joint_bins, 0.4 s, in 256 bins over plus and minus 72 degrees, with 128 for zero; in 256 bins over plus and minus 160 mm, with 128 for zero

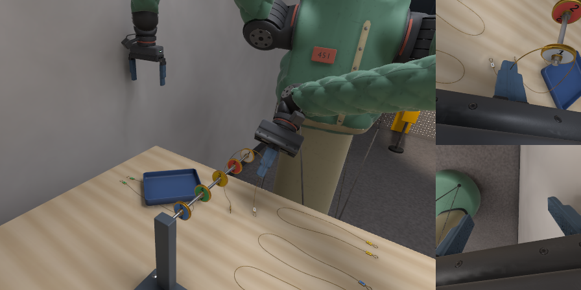R joints 143 15 106 143 -108 -34 -141, 200 -629 185, 0 0 -100, 0 -100 0, 110. L joints 98 8 -118 138 -145 89 -37, 490 -124 102, 67 -20 -71, -3 -97 23, 0. Torso joints 654. Camera 1076 -40 473, -84 -29 -47, -36 93 7

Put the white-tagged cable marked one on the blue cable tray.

128 128 128 128 128 128 128 255 138 138 145 132 161 121 119 0 128
